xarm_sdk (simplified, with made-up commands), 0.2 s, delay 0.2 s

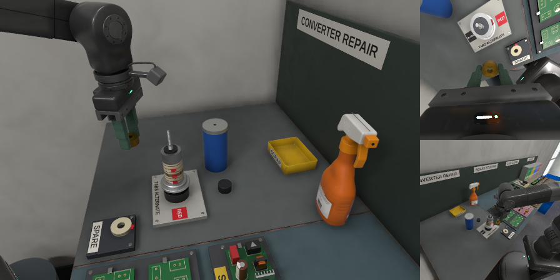R 464 -39 1110, 0 0 -100, -86 -51 0, 36. Base. Camera 212 -501 1434, 61 56 -56, 66 -75 -4
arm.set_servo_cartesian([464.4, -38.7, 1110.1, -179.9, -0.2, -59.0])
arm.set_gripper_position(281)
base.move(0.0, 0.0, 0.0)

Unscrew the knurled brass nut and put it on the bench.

arm.set_servo_cartesian([441.3, -8.9, 1021.0, -180.0, -0.2, -79.5])
arm.set_gripper_position(0)
base.move(-0.2, -0.1, 0.0)
